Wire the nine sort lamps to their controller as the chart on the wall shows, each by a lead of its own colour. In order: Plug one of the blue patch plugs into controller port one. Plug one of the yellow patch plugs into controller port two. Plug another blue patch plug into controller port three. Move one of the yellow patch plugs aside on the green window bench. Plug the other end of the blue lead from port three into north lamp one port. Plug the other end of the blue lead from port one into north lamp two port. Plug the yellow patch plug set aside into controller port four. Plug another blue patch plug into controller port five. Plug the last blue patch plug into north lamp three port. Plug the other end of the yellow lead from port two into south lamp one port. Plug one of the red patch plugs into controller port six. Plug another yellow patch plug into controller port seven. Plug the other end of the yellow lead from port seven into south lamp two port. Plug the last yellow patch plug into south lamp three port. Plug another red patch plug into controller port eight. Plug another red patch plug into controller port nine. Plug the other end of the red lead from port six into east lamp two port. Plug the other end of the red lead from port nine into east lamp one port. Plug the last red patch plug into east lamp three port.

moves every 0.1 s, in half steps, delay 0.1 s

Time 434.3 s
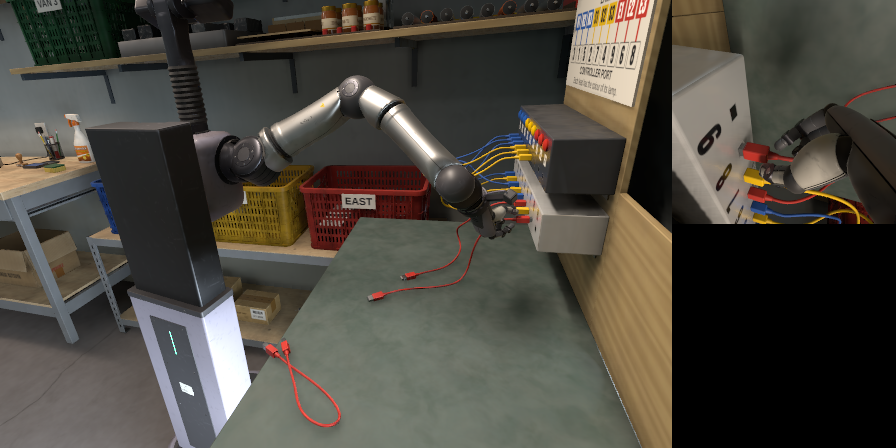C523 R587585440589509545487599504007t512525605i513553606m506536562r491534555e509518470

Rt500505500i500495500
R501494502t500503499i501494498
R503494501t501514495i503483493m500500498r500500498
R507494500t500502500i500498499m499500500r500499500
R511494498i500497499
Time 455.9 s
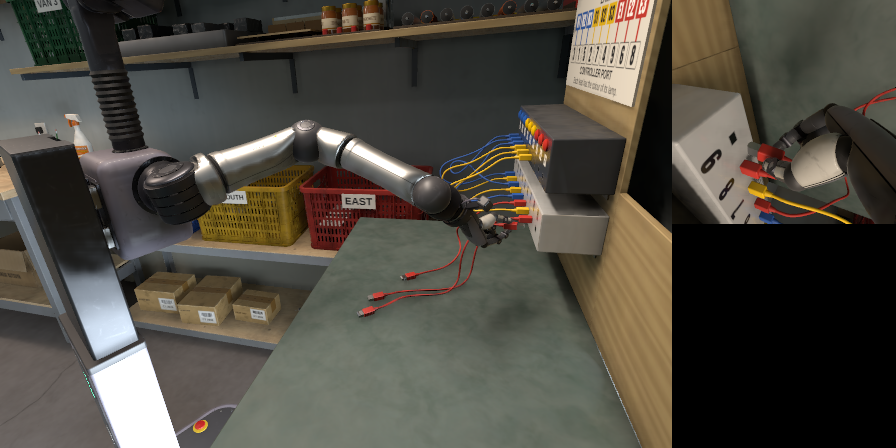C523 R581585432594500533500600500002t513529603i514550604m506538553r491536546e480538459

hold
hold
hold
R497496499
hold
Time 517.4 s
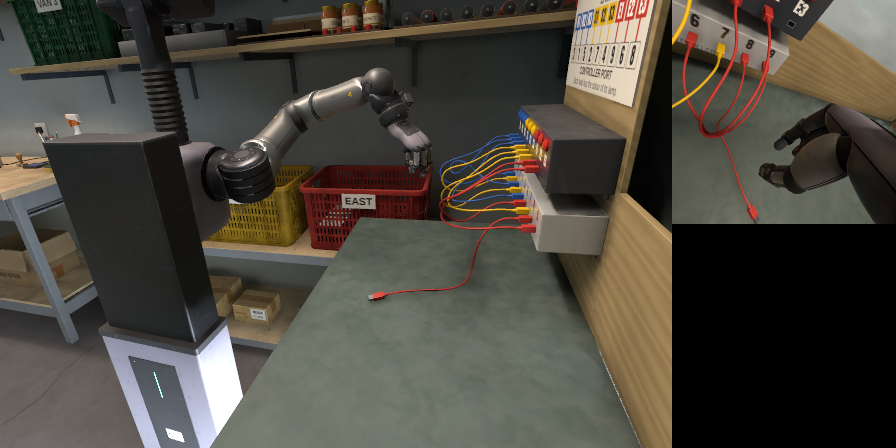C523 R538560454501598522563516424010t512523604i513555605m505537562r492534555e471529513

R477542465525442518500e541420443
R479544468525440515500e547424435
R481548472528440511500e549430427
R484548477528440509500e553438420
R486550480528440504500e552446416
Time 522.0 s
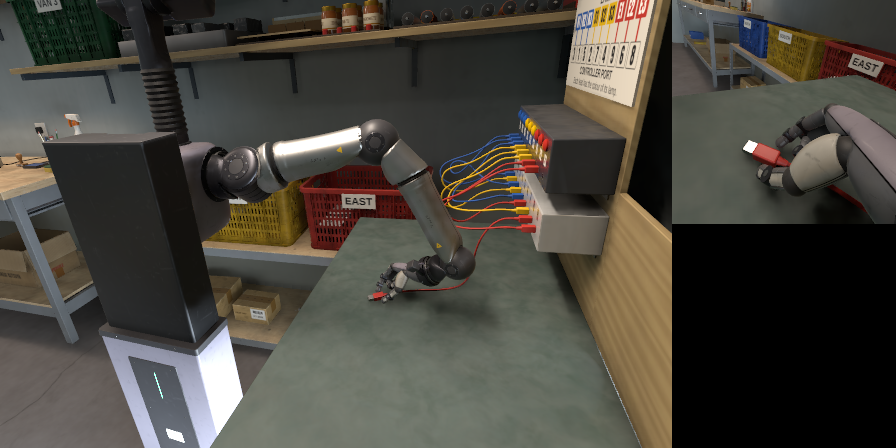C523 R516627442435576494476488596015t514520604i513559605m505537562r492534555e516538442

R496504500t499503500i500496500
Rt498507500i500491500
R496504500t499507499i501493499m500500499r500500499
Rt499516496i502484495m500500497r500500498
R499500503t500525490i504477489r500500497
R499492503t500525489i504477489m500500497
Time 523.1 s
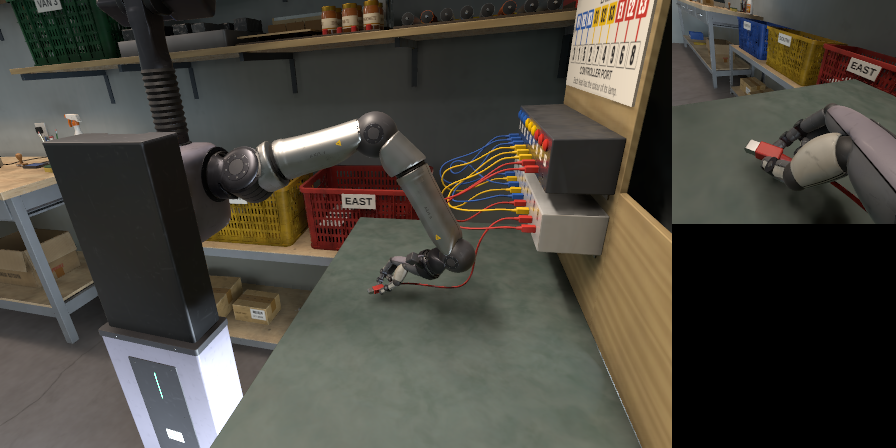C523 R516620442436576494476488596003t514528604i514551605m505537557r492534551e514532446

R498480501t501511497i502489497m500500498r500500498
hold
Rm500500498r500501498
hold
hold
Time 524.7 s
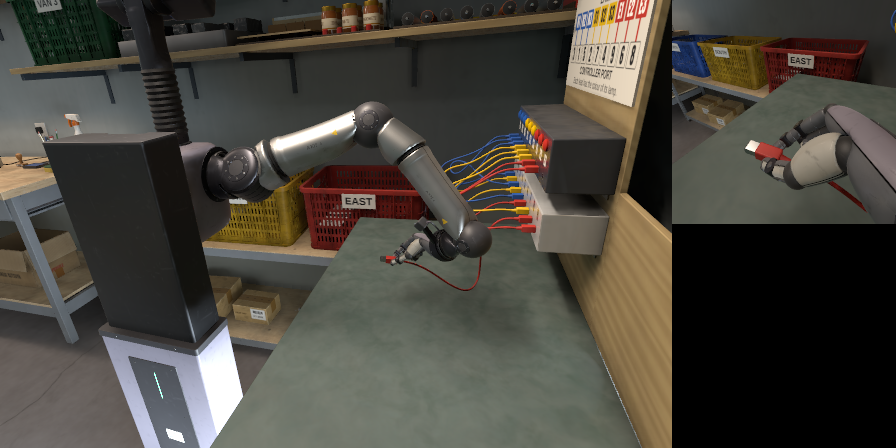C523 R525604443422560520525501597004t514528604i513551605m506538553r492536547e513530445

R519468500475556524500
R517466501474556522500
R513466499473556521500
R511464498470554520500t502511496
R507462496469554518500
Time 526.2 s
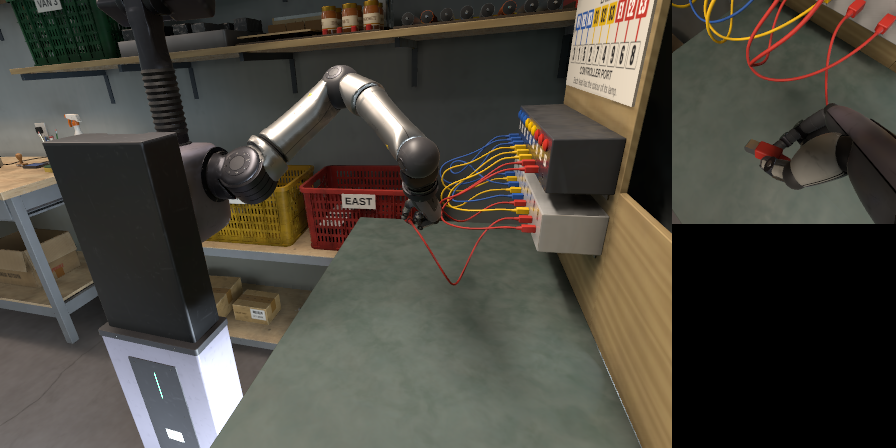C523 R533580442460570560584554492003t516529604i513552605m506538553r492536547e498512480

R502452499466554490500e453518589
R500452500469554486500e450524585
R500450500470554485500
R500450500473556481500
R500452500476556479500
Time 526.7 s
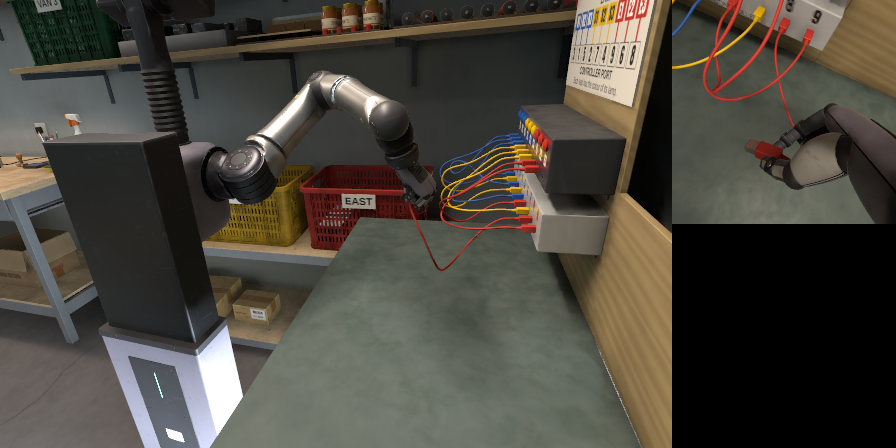C523 R534570441490585551575540448003t516529604i513552605m506538553r492536547e487517498

R498454501477556477500e450554569
R498454501480556475500t500509497i502488496e453560563
R498454501481556472500e456568559
R501456502484556470500e458568551
R500456500489556469500e462570546
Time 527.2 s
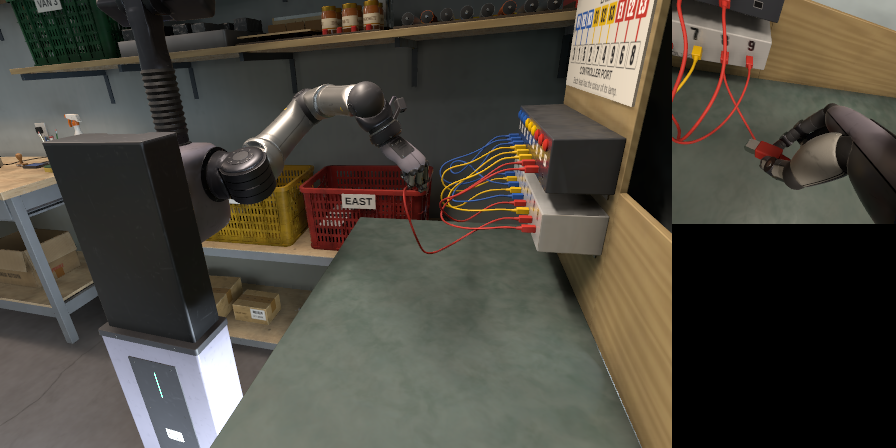C523 R536560441524591534552518416003t516529604i514551605m506538553r492536547e477530511

R498458501492556467500e467568534
R498458501495556468500e472568528
R501460502498556466500e480570521
R503462501501554467500
R514466496502548468500
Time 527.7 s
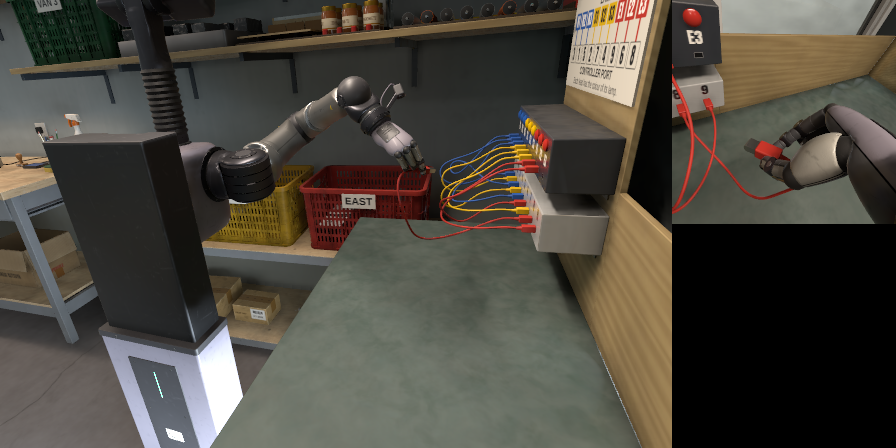C523 R537551440555582514516505402003t516529604i514551605m506538553r492536547e471544517

R530472492504542475500
R553480483502530480500
R574490475502522487500t500511496i501487495e559510474
R595500467t500514495i502484493e574500463
R607506465t501517494i503482492e580494455
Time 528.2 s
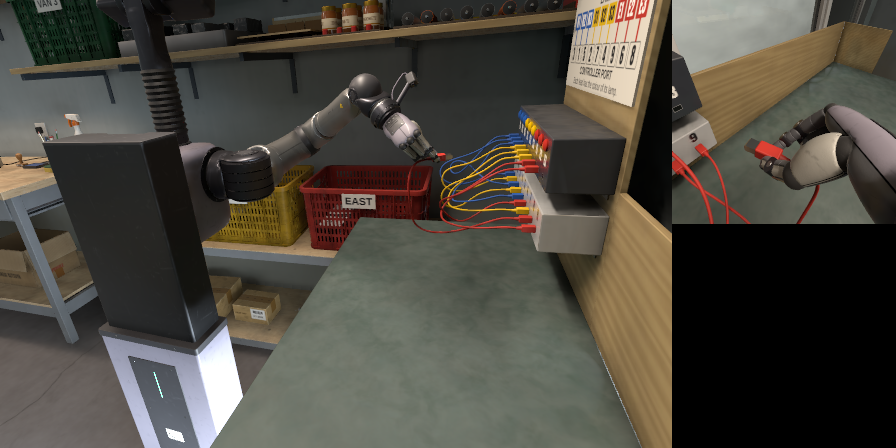C523 R548547437569572499492506401003t516529604i513551605m506538553r492536547e480549514

R607512465t501519492i504480491e575496453
R602516468t501522491i504478490
R591524474t501525489i504476488
R580530478t501524489i505476488
R565534485
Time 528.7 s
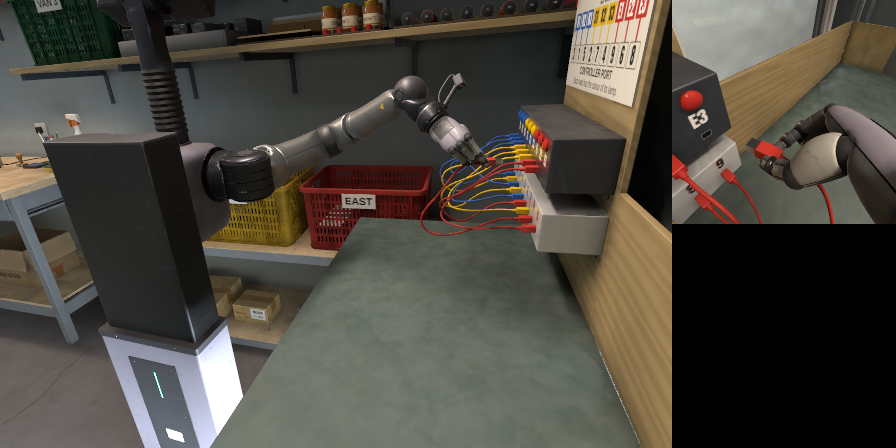C523 R570550430569572498491506401002t516529604i514550605m506538553r492536547e493548504

R550534491e530516473
R535526496t500521491i504478490r500501500
R521518497t499513496i502486495
R511508498t499509497i502489496
hold
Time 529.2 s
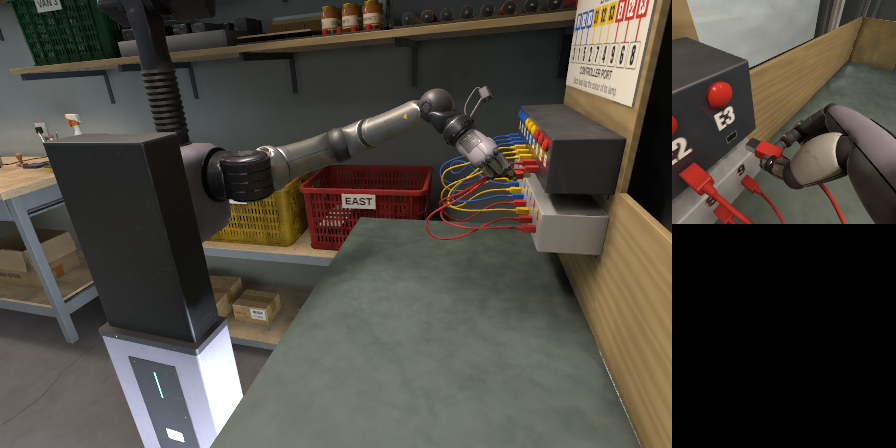C523 R579557428569572498491507401003t516529604i513551605m506538553r492537547e498550500

hold
R497498499
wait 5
R497498499
hold
hold
R503496498495496503500
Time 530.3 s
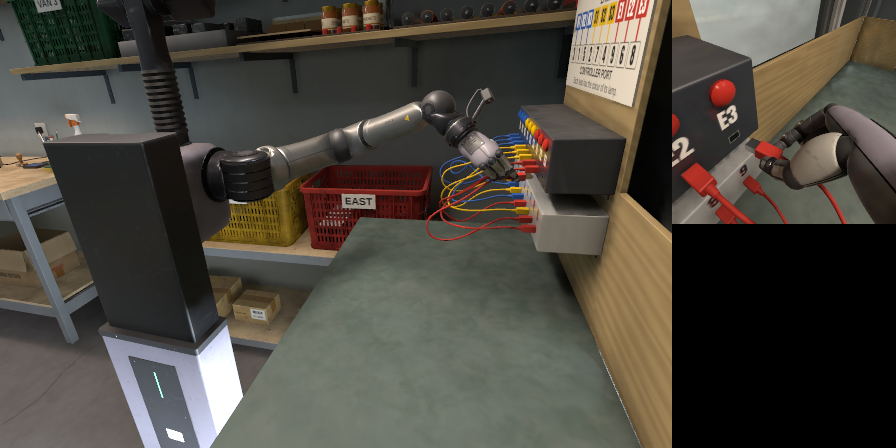C523 R580557428569572498491507401003t516528604i513551605m506538553r492537547e498550500

R512496497490492506500
R519494496485490509500
R521496497485488509500
R517496497
R511496498
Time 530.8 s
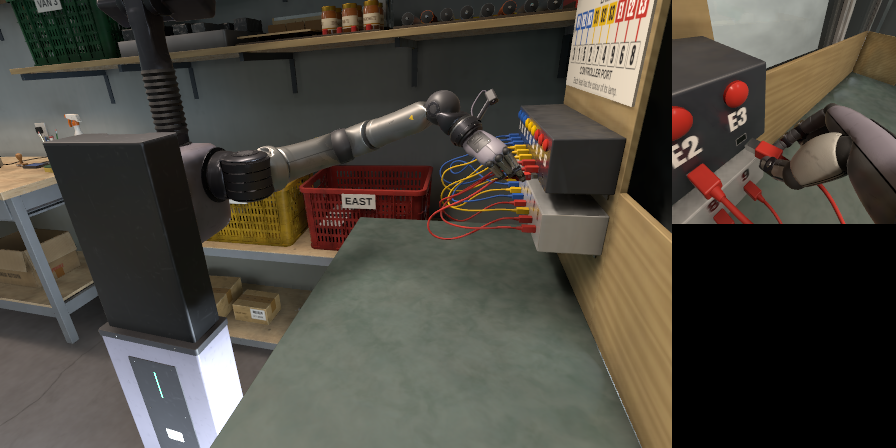C523 R583557428566575497497498400003t516528604i513551605m506538553r492537547e499550498

R505496497498498501500
R501498497
R500498496
R499498494t498511496
hold
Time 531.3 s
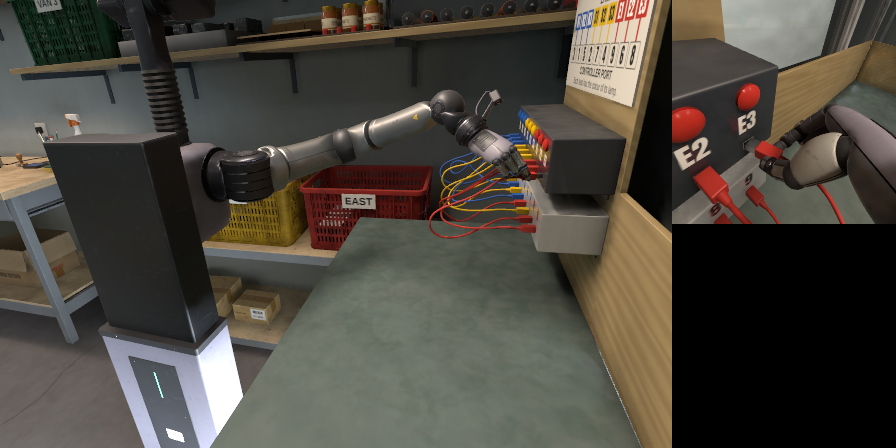C523 R584556427565576496498497400003t516528604i513551605m506538553r492537547e500550497

R501498497500502500500
R500498504500512500500
R502498511500524500500e510524489
R502498515500534500500e514530485
R502498515500538500500
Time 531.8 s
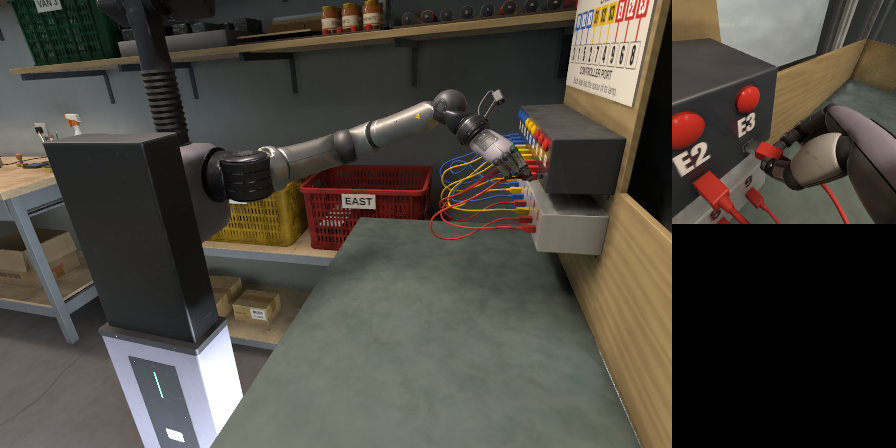C523 R585556427564576491490497401003t515528604i513551605m506538553r492537547e501553496

R503498510500530500500
R503498505500518500500t501512496i502487495
R503498501t501514495i502484494
Rt502517494i503482493
Rt503520492i504480491
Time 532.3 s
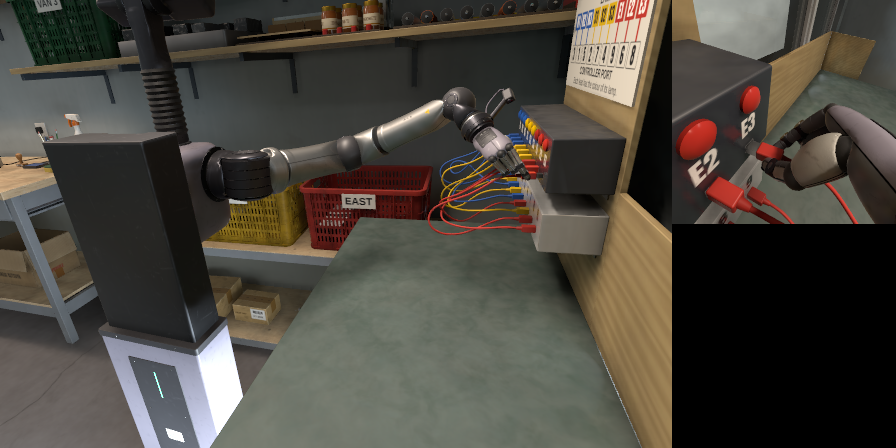C523 R585556428562576481474497404003t514529604i513551605m506538553r492537547e503555494

Rt503522491i504477490
Rt504524489i505475488
hold
R500500500
R496500500
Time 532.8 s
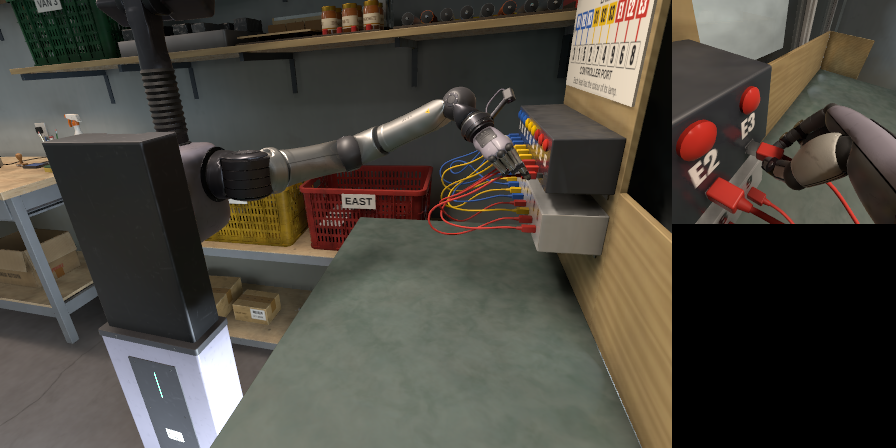C523 R585556428562576481474497404002t514530604i513551605m506538553r492537547e503555494

R489498502
R483498503
R481496504t501517493i503481492
R485496502t499509497i502489496
R491498501
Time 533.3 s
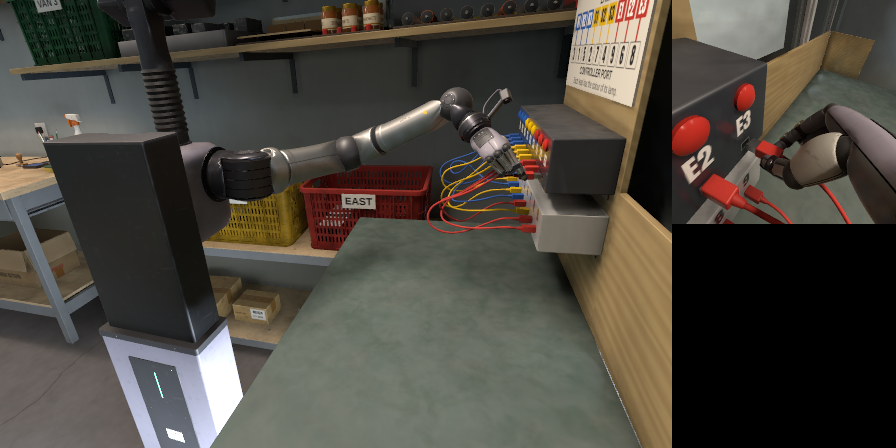C523 R583556429562576481474497403002t516530604i513551605m506538553r492537547e502555496

hold
hold
hold
hold
hold
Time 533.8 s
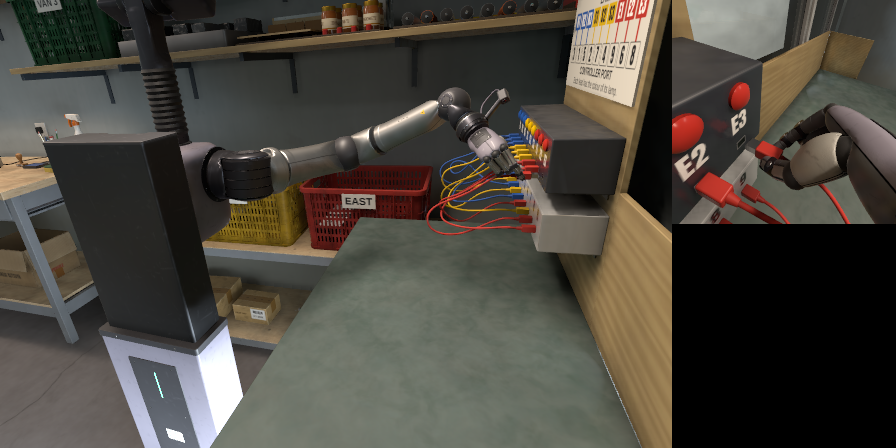C523 R583556429562576481474497403003t516528604i513551605m506538553r492537547e501555496

hold
R497498499498494501500
R495498496498488501500
R496498493498476501500
R497498490498468501500
R497498490497470502500e493486509
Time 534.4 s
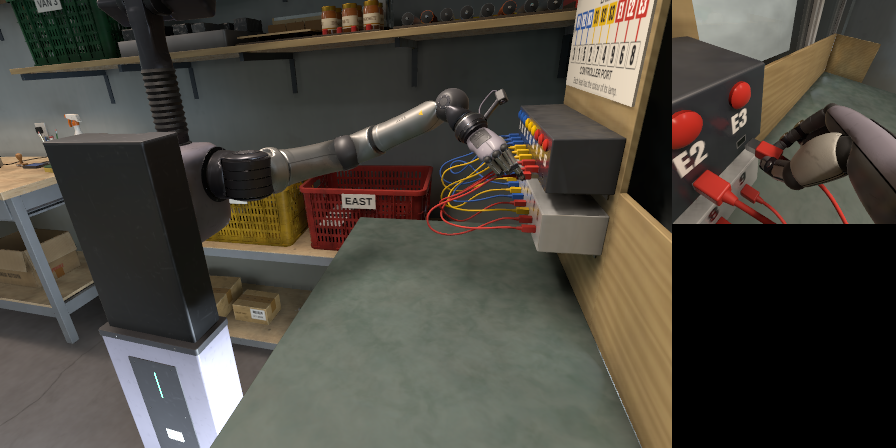C523 R583556428563577486483496402003t516528604i513551605m506538553r492537547e500553498

R496498493497476502500
R497498495
hold
R497498499500498500500
hold
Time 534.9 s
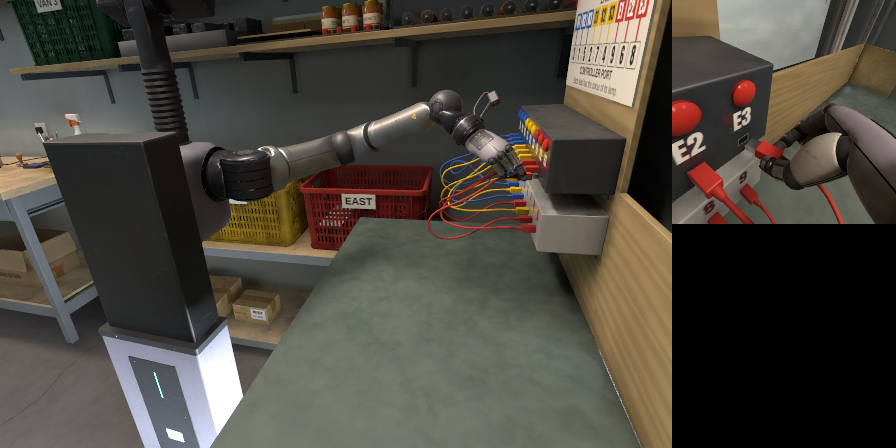C523 R583556428563577493496494400003t516528604i513551605m506538553r492537547e499551498

hold
hold
R503498501
R505498501501498502500
R509498499
R508498498
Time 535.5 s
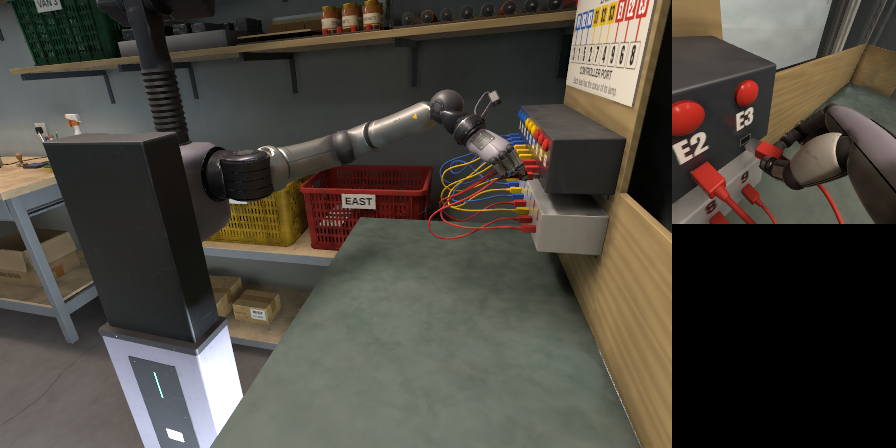C523 R584556428563578494497495400003t516528604i513551605m506538553r492537547e500551498

hold
R501498497
R498498497
R499498494
hold
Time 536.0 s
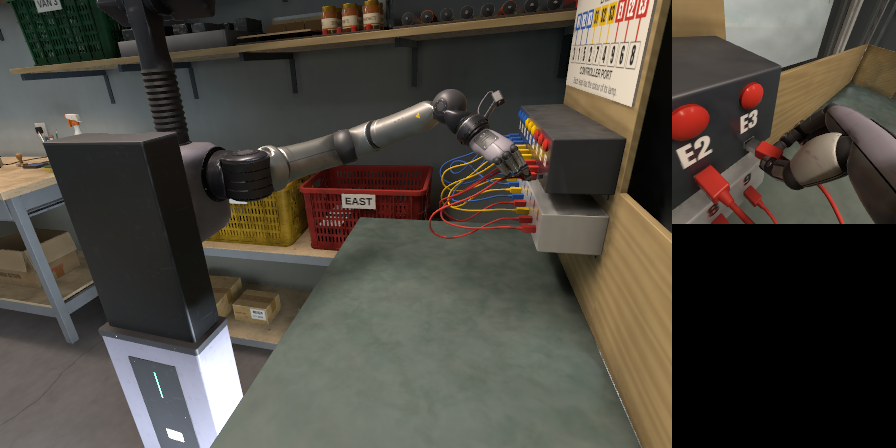C523 R584557427563578494497495400003t516528604i513551605m506538553r492537547e501550497

R501498497500502500500
R502498503500512500500
R502498511500524500500
R504498514500534500500
R502498515499538498500
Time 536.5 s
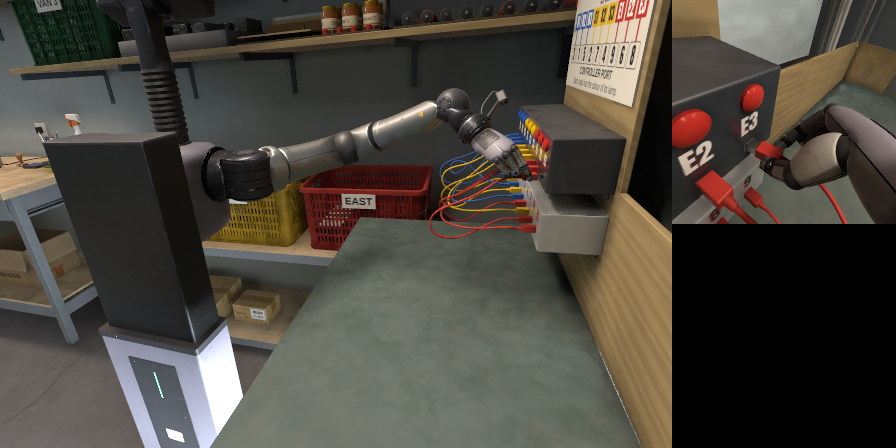C523 R585556427562578489489495401003t516528604i513551605m506538553r492537547e501551496

R503498510499530498500t499512496i502487495
R505498504t499515495i503485494
Rt499513496i502487495
R503498501500502500500t500514495i503485494
Rt501517494i503482493
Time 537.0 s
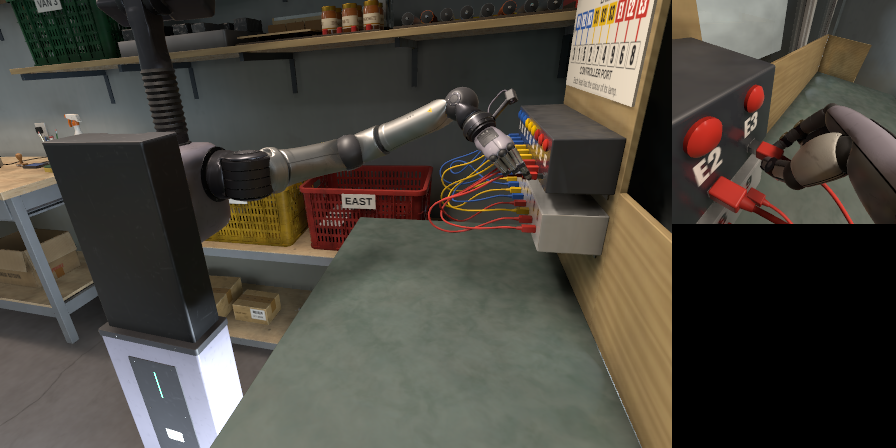C523 R586556429560577479473495404003t514529604i513551605m506538553r492537547e503554493

Rt501519492i504479491
R500500500t501522490i503477489
Rt502524489i504474487
hold
hold
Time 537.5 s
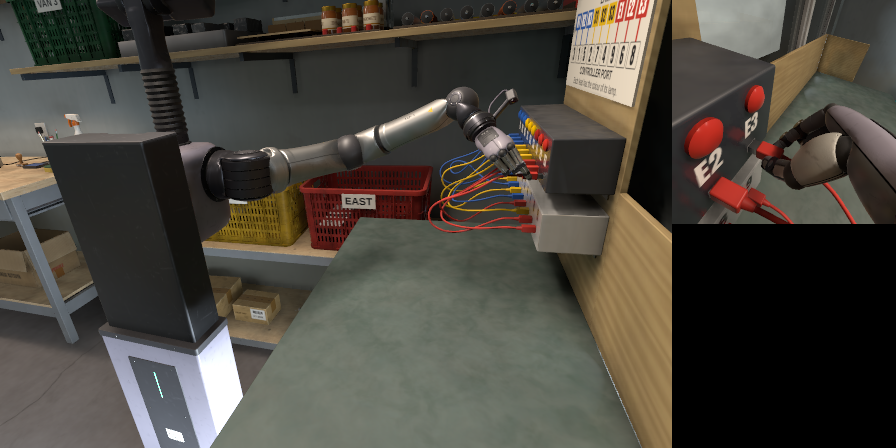C523 R586556429560577479472495404002t515530604i513551605m506538553r492537547e504554493

hold
hold
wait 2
Rt503531483i507468481
Rt504533481i508466479
R500498500t504534480i508465478
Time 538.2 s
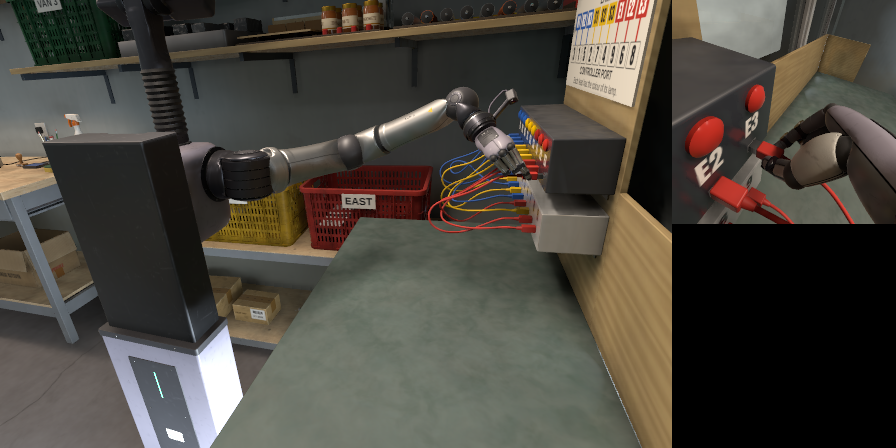C523 R586556429560577479473495404002t515530604i513551605m506538553r492537547e504554493

hold
hold
R502500499
R503500501
R506500499e505504492
R510500497e509504488
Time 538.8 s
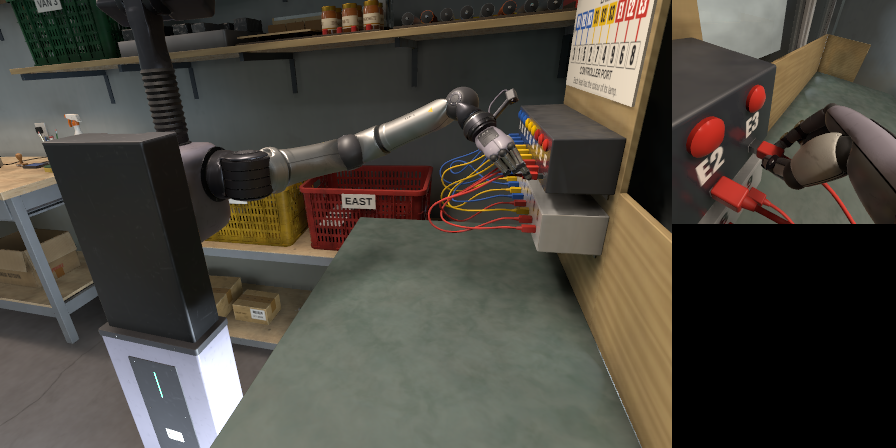C523 R586556429560577479473495404001t515531603i513551605m506538553r492537547e504554493

R511500496
hold
R506500499
hold
hold
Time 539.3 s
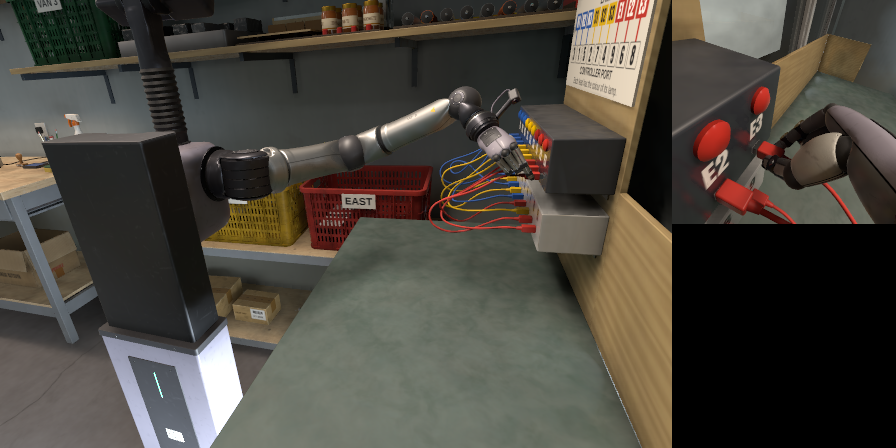C523 R587556428560577479473495404001t515531603i513551605m506538553r492537547e505554492

R506502499
R508502498
R512502497
R515502498
R520504498
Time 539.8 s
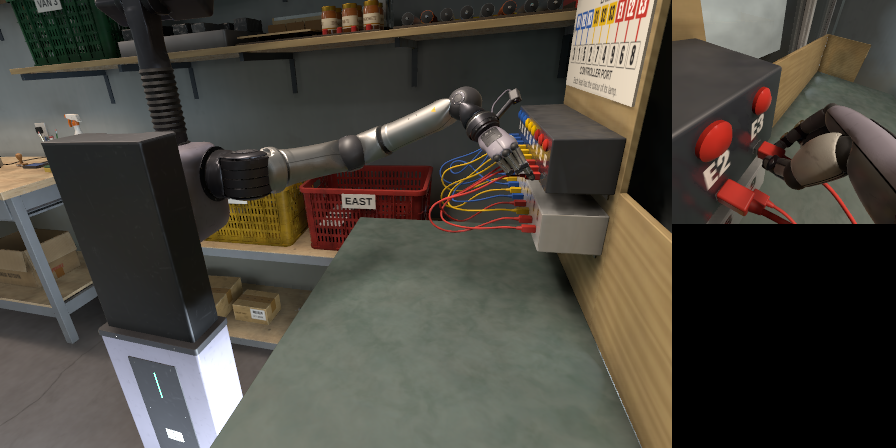C523 R588556428560577479472495404001t514531603i513551605m506538553r492537547e505554491

R523504496
R526506496
R527506495
hold
hold
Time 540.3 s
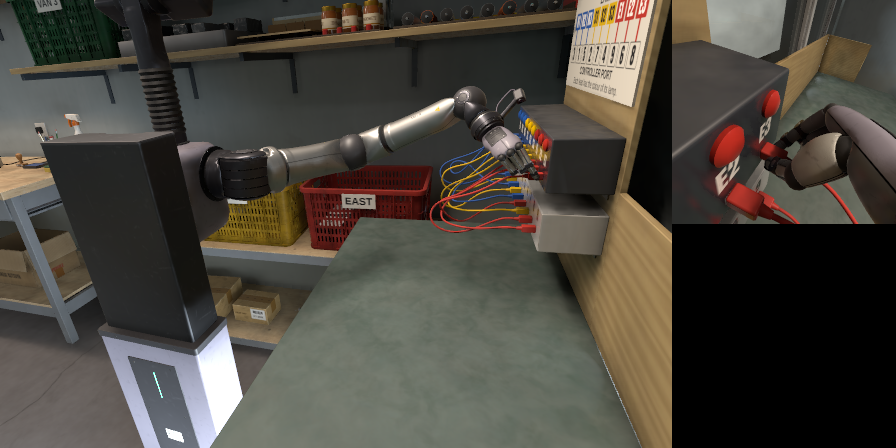C523 R589556428559577478472495404001t511531603i513552605m506538553r492537547e506553489

hold
R515506498t505526487i506471485
R511504498t502510497i502489497
R504502500t500499500i500501500
R500500500t501498500i500502500
R494498501t501497500i500502500
R483492503t501496500i500503500
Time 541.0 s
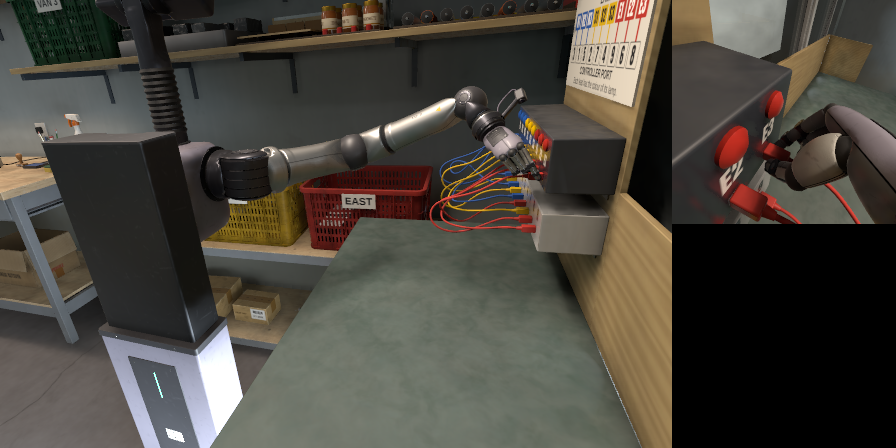C523 R590557428560577479473495404005t511529603i513555606m506538553r492537547e506553490

R472482507t501491501i500506500m500498503r500499504
R464474510i500504500m500500505r500497505
R451470515t501494501i500502500m500500505r500498506e479498531
R437468519m500500505r500499505e471502538
R424470522i500499500m500500505r500500504e462504546
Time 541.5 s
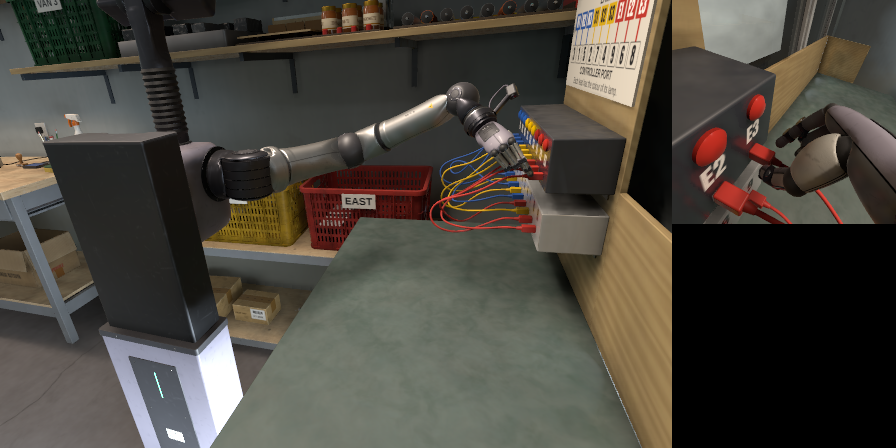C523 R584553430560577479473495404015t512520604i513560606m506538557r492534552e502553496

R418474523m500499503
R414480523m500500503
R412484524
R413488526e450516541
R414492528e451520536
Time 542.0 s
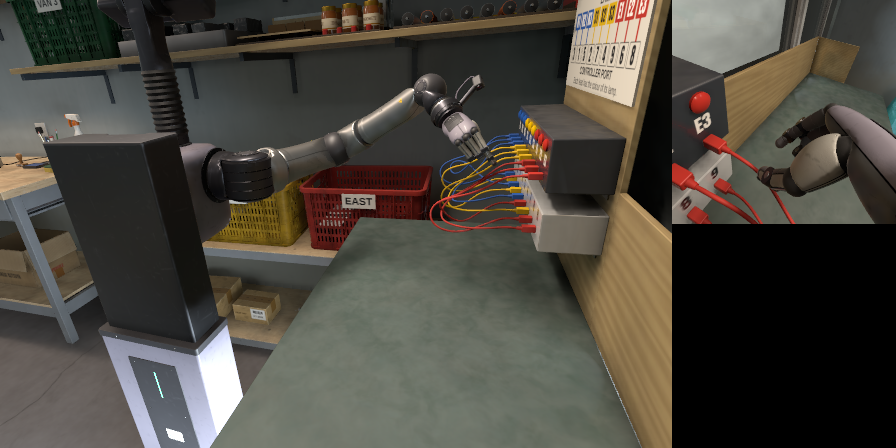C523 R567548435560577479473495404015t512520604i513559606m506537562r492534555e491554506

R414492528e450522534
R414492528
R413492526
R413488526
R412480517e450504522
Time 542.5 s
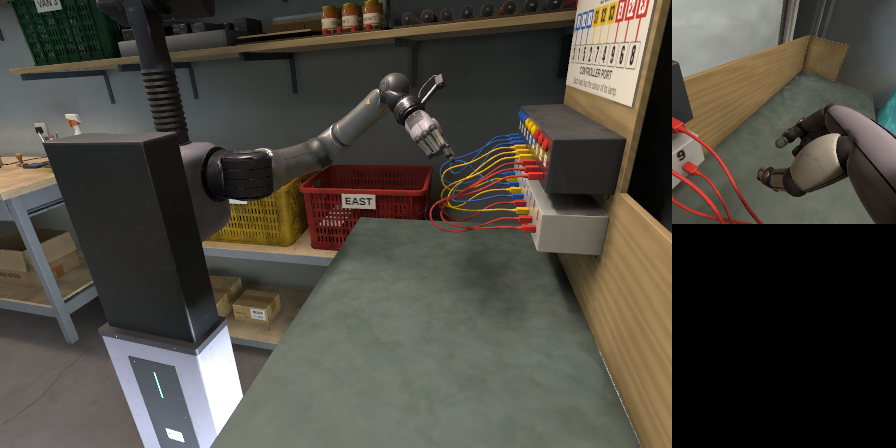C523 R549547441560577479473495404015t512520604i513559606m506537562r492534555e479557514

R412468508e456494519
R410450493e467478515
R409438484e475466513
R411432476
R418432476e476442507
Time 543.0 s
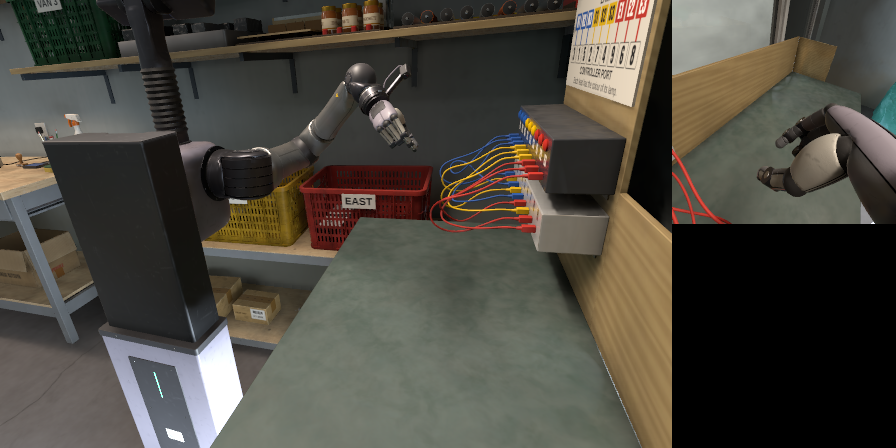C523 R530538441560577479473495404015t512520604i513559606m506537562r492534555e471553517

R434446479e469440507
R451460485e473452505
R472476491
hold
hold
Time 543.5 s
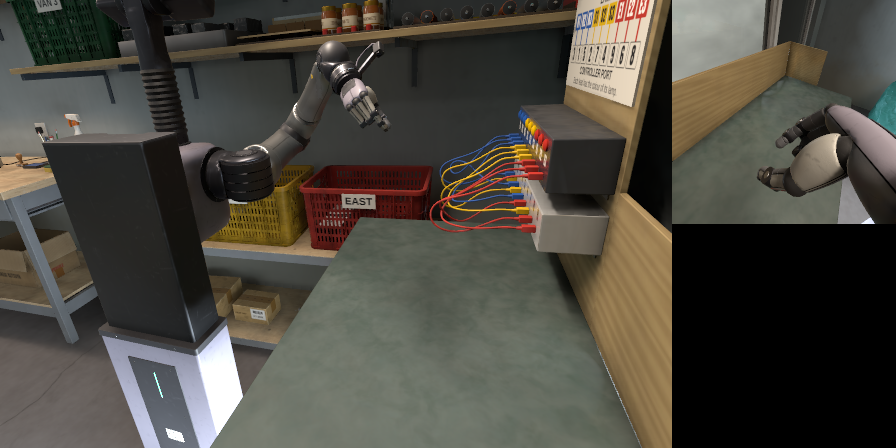C523 R519529437560577479473495404015t512520604i513559606m506537562r492534555e467544518

hold
hold
hold
hold
hold
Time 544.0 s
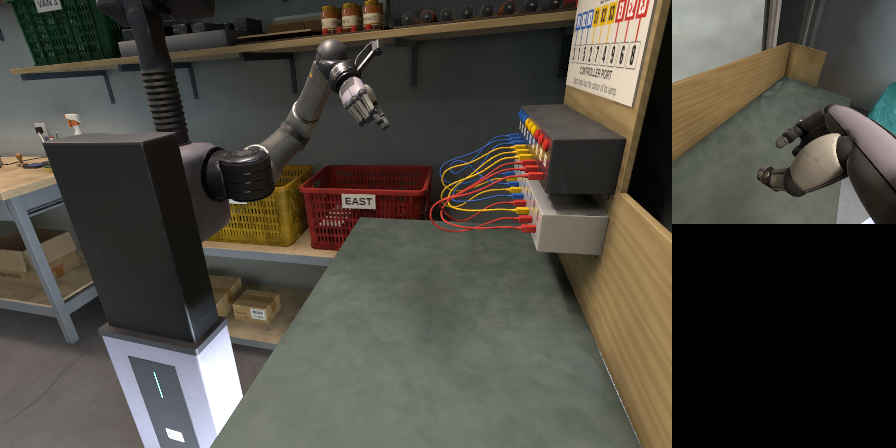C523 R519528437560577479473495404015t512520604i513559606m506537562r492534555e467544518

hold
hold
hold
hold
hold
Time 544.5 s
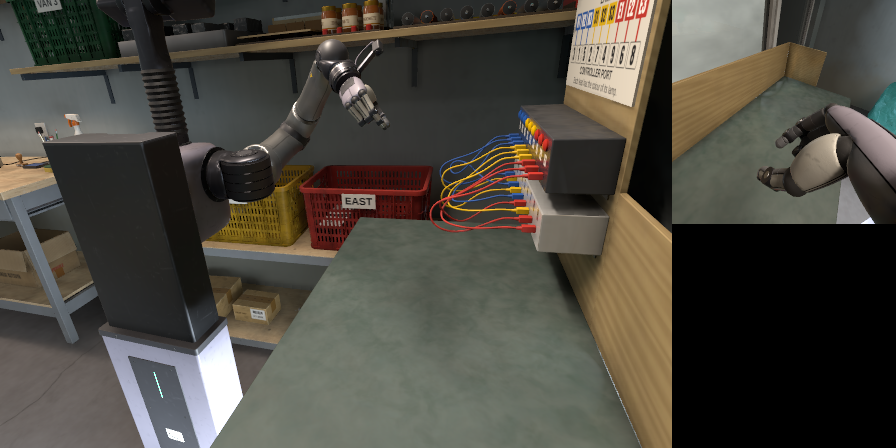C523 R519528437560577479473495404015t512520604i513559606m506537562r492534555e467544518

done
